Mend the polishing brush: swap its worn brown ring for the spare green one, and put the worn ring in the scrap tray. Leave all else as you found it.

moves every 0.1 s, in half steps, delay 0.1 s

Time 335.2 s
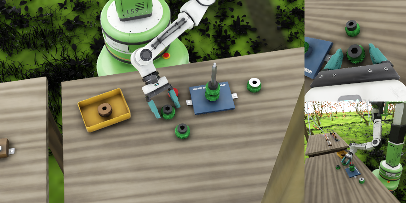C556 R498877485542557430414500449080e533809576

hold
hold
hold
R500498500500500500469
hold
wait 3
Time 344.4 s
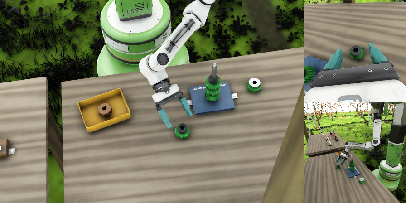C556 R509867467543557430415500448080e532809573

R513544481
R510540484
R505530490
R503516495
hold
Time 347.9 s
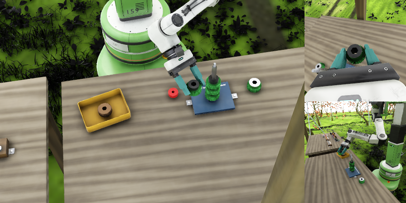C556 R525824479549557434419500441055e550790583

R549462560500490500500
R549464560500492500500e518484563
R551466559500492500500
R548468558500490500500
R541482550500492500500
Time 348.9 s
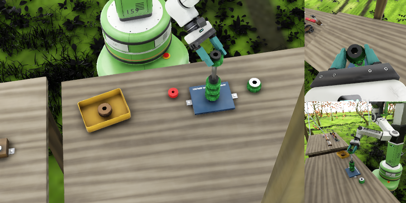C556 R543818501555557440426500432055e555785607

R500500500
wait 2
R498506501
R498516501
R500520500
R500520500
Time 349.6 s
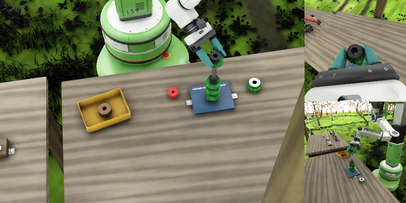C556 R543820501556557440426500432055e554787608

R500518500
R500520500
R499520503
R498520501
R501524502e490516503
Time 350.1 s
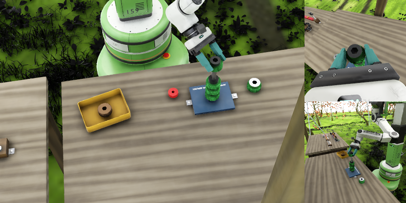C556 R543825500555557439426499432055e553789608

R501528502
R501526502
R501528502
R501540502
R501548502
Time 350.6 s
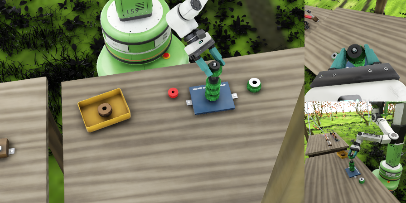C556 R543833500555557439426499432055e551793609

R501542502
R501530502502500499525
R501516502
R501506502
hold
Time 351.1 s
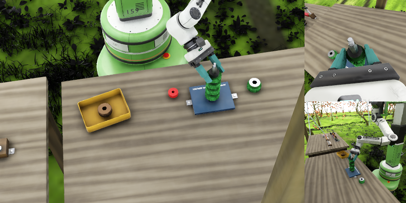C556 R543842501555557440426500432061e549795609

hold
hold
hold
hold
R486498515
R471500533e489514525
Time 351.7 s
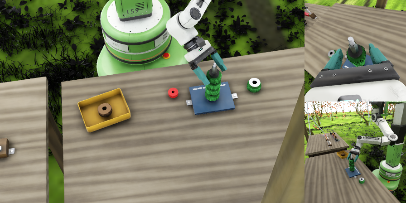C556 R543842501556557440426500432080e549795610

R457502556500498500500
R454506572
R483516579500496500500
R521528577500494500500
R554538571500490500500e494478580
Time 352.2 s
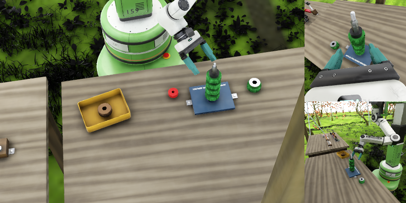C556 R535844518557557441428500431080e547796625

R574542560500490500500e491478570
R589544541500490500500
R595546520500490500500
R597544496500490500500
R597538475501490502500e511502469
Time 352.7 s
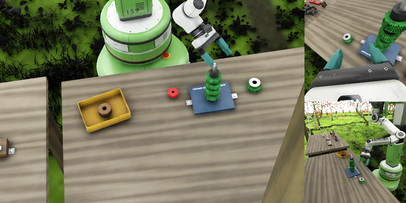C556 R557856529562557446434500425080e547791634

R592536460501492502500e511508455
R585532456500492500500
R566524464
R544516473500496500500
R521506487
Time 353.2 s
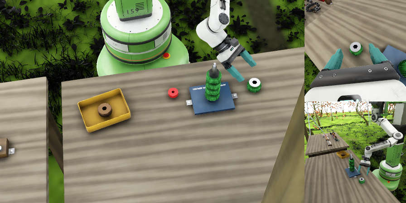C556 R579865519565557451440500420080e549793622

hold
R500498500
hold
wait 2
R506516494500502500500
R513532489
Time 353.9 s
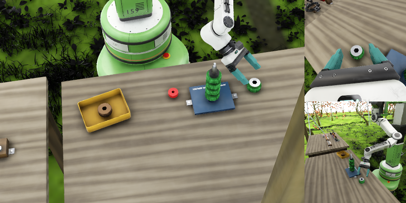C556 R581865518565557451440500420080e549793621

R517542488500502500500
R517544488
R515540489
R510530491
R505516496
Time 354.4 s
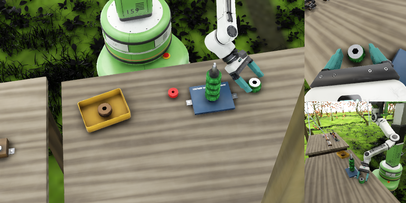C556 R585876515565557450439500421080e548797615

hold
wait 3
R500500500500500500469
hold
hold
R500498500
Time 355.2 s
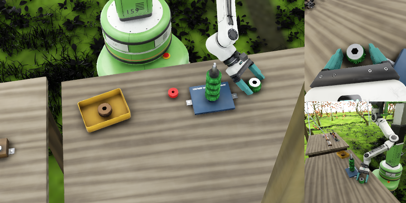C556 R586878514565557450439500421078e547798615

hold
hold
hold
hold
R500490500
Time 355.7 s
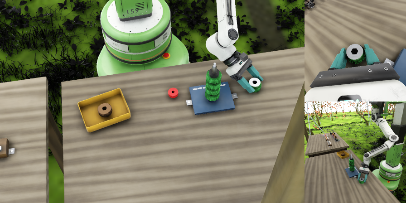C556 R586878514565557450439500421055e547798615

R500472500500500500492
R500448500
R500426500e521462519
R500412500e523454520
R500408500e524446517
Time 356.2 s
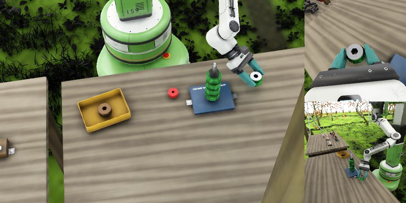C556 R586863515565558450439500421055e552790618

R495410497500502500500e521446514
R490410495
R481412493500502500500
R472416490500504500500
R460422486500506500500
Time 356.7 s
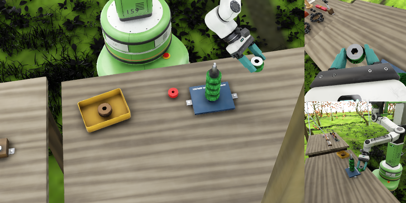C556 R581839513564558449437500422055e557775621

R448426483499506498500
R439434482499508498500
R434444477500508500500e508484479
R429450475500508500500e507490470
R424456474500510500500e505492465
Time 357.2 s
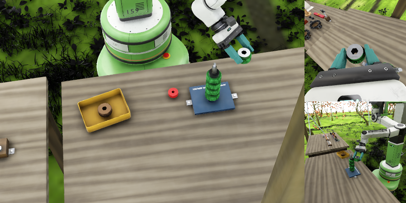C556 R565822508560557444432500427055e560769616

R422458475500510500500
R422460475500510500500
R427470477500508500500
R441486481500508500500
R458506486
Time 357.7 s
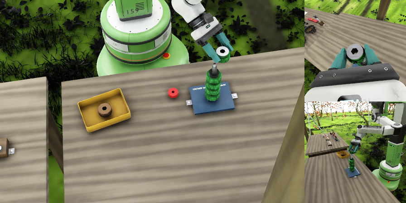C556 R546814502555558440426500433055e561767605

R477522493
R491524497500502500500
R498514501
hold
hold
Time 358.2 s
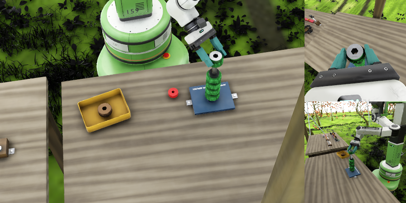C556 R543818501554558439425500434055e560770603

R500498500
hold
hold
R500498500
hold
R500498500
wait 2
R500506500
R500516500
R500520500
R500520500
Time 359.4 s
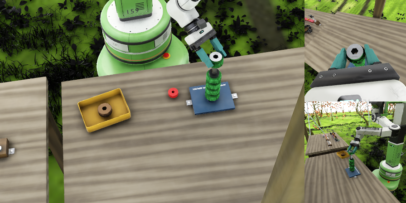C556 R543820501554558439425500434055e560771603

R499520503
R498520501
R500518500
R500520500
R501522502
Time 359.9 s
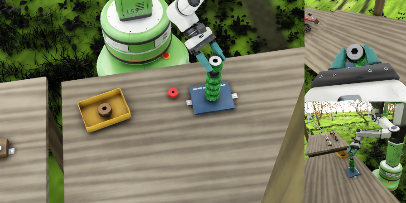C556 R542826500554558439425500434055e559774603

R501524502
R501524502e493522504
R501524502500500500525
R501514502
hold
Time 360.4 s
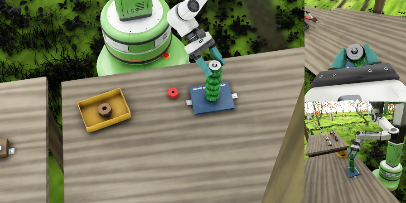C556 R542832501554557438425500434055e558779604

hold
hold
hold
hold
hold
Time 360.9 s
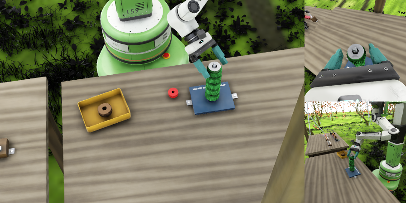C556 R543832501554558439425500434080e558779604

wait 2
R488500514
R471500533500498500500
R451502549503496501500
R437506558506492504484
R439514545512484511500
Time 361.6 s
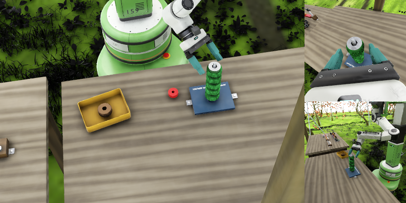C556 R535832509555559440426500432080e556782606

R449522525516478518500
R461526508519474521500
R466526500517472522500
R469526495516472522500e467550456
R471526495516474522500e465548463
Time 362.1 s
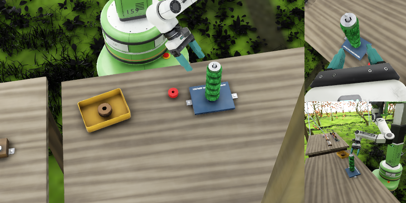C556 R523839513554575462443500418064e549794594

R472524497514474525500
R472524497512474525500
R473526494512474524500e483516466
R473526494510474524500e498494461
R473524496509474527500e504484467
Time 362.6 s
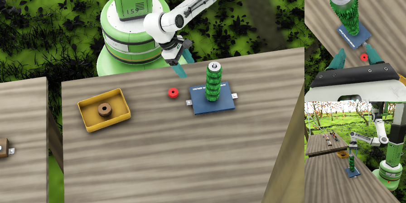C556 R515846512541590484464500407064e543801585

R473524496507474527500e504484473
R473524494507474527500e504484480
R471526495505474528500e506484486
R473530496502474527500e501494496
R473538496502474527500e489522510
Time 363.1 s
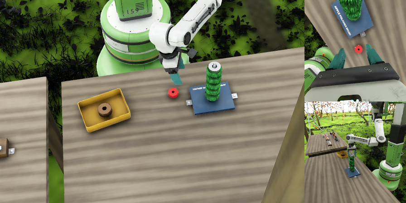C556 R508853511520598498488500401064e544797580

R474552498500476527500e477542520
R476562497500478525500
R485558499499486515500
R494546500500494506500
R500526500
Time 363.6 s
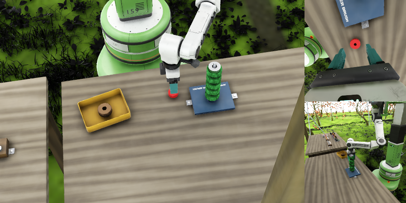C556 R502867510501600500507500400064e538807584

hold
hold
hold
hold
R498514501
R498528501
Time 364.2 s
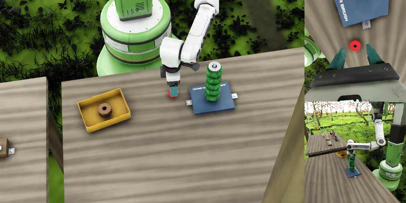C556 R503869510500600500507500400064e538808585

R498538501
R500540500
R500536500
R500528500
R500514500
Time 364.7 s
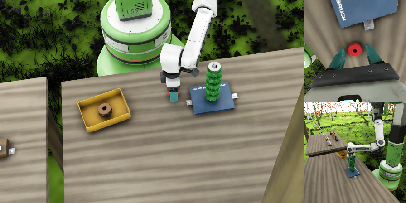C556 R502879510500600500507500400064e535811585

hold
hold
hold
hold
Re508490498
R500500500e521472487
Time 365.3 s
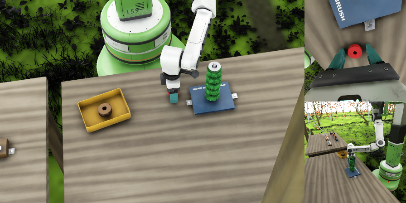C556 R502880510500600500507500400064e535810585

Re531458479
Re532454475
Re527454474
Re519466481
hold
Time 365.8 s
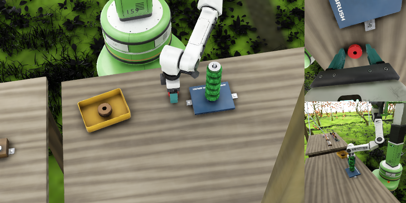C556 R502880510500600500507500400064e542799579

hold
hold
R500500500498502501500
R501500502498502501469
hold
R498498501
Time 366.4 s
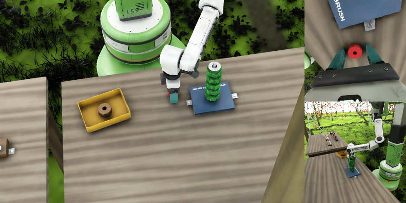C556 R502880510500600499506499400064e543799579

hold
hold
R500500500
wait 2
R500496500500500500494
R500480500
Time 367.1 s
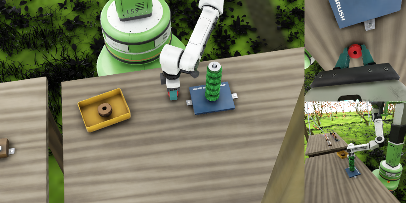C556 R502880510500600499506499400038e543799579

R500456500
R503428501500498500500
R504404501500494500500
R510394499502486499500
R518398496502478499500
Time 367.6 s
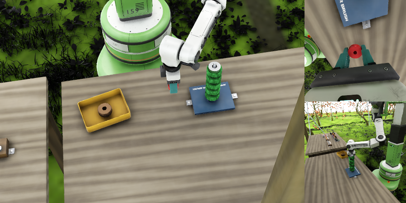C556 R503863510500600499509499400038e548791579

R526410496501470502500e522460503
R530424495501466502500e518468505
R532438494500464500500
R532446494500462500500
R532454494500462500500
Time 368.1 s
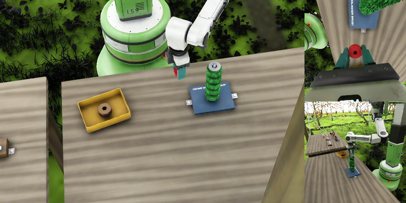C556 R510842509500600499538500408038e552784581

R532460494500462500500
R532464496500462500500
R534466495500462500500
R534470493502462499500
R532472494500462500500
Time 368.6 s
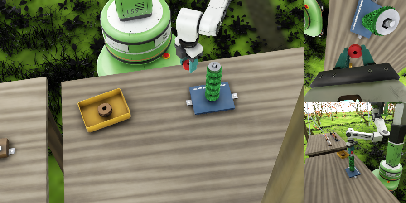C556 R519831507500600500568500427038e554781582

R532472494500462500500e505486503
R532472494500462500500e507484502
R532474494500464500500e509478501
R532474494500464500500e513464502
R532470494500462500500e511466503
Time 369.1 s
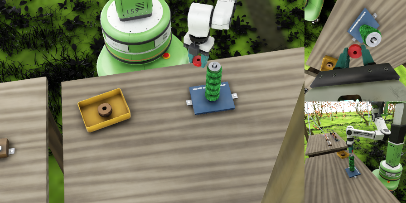C556 R528824505500600500589500455038e556775583

R532472494500462500500e507478502
R532474494500462500500e504486501
R534476495500462500500
R532482494500462500500
R530492495500464500500
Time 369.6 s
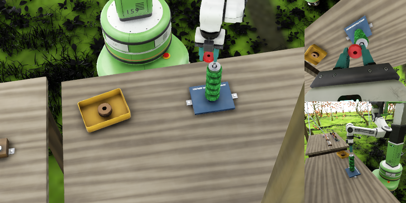C556 R537817504499600500599500489038e557772583

R522510495499476498500
R514524498499486498500
R504520501500494500500
hold
hold
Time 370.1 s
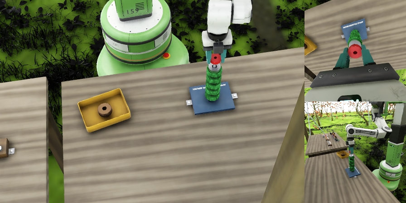C556 R541820503500600500600500506038e556774584

R500500500
R500500500500498500500
R499504498500492500500
R499506498500484500500
R500508500500480500500
R500508500500476500500
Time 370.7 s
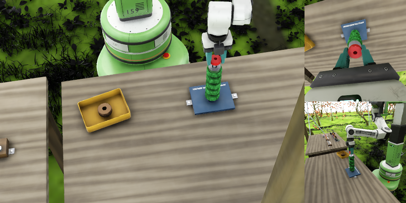C556 R541822503500600500599500516038e556775583

R500506500500448500500e497506499
R500502500500418500500e501496497
R500502500500404500500e502494499
R501504502500402500500
R501504502500400500500e496514499
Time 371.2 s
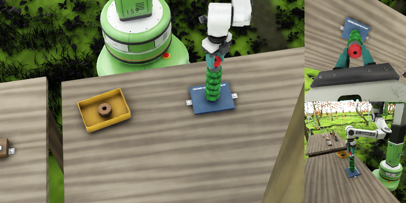C556 R541823503500600500565500576038e556776583

R501504502500400500500e502496499
R501506502502400499500e502494499
R501504502500400500500
R501504502500400500500e498506501
R501502504500400500500e503494503
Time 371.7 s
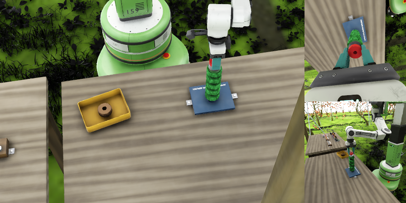C556 R541824503500600500478500597038e555778583

R501502504500400500500
R501502502500400500500e494518500
R501502504502400499500
R501502504502414499500
R501502504500486500492e499502503
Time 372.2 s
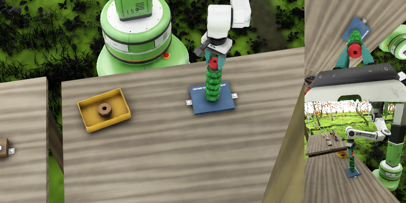C556 R541825503500600500411500546039e554782583

R500502500500560500500
R500502500500602500500e511474501
R500502500500614500500
R498502501500614500500e509476501
R498502501500614500500
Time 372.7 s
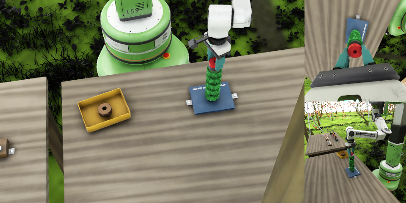C556 R541825503500600500471500596039e556776584

R499502503500614500500e508474498
R497502503500614500500
R497502503500614500500
R497502503500616500500e505482503
R497502505500616500500
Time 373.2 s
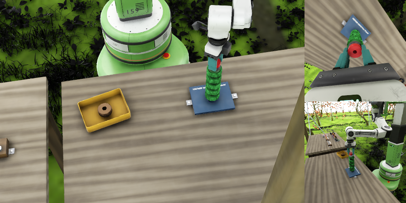C556 R541825502500600500568500573039e557770583

R497502505500614500500e506482504
R498502507500614500500
R498502507502614499500e505482503
R498502507502614499500
R501502508502614499500e504480499
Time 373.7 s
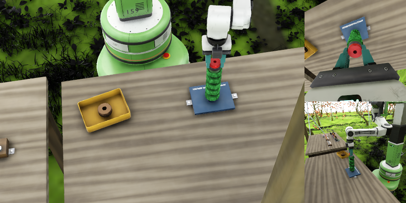C556 R540825502500600499598500479039e558766583

R501502508502614499500e503490501
R502502508501614497500e501498504
R502502508501614497500e501496504
R502502508501614497500e503488503
R504502507499614498500e503488503
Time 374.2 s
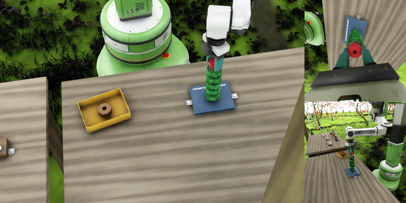C556 R540825502499600500531500405039e559763583

R504502505499614498500e503486503
R506502504499614498500
R506502504499614498500
R505502503499614498500e503486503
R505502503499614498500
